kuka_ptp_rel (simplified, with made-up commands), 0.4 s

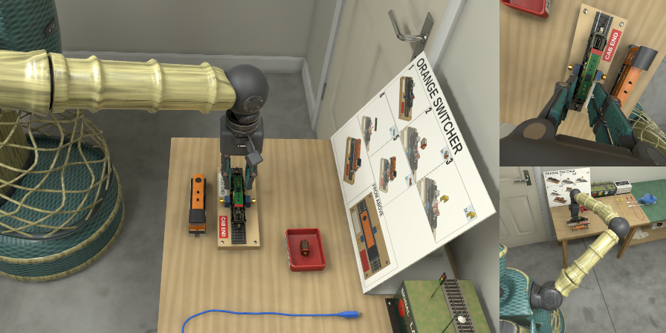R joints 131 48 42 95 116 74 -71, 774 -372 894, 0 1 -100, -98 -22 0, 31. Torso joints 475. Camera 871 -1079 1715, -7 67 -74, 98 18 7

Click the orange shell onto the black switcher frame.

PTP_REL {A1 2.42, A2 1.98, A3 -0.39, A4 1.76, A5 -0.21, A6 1.65, A7 -0.03}
GRIP(39.6)
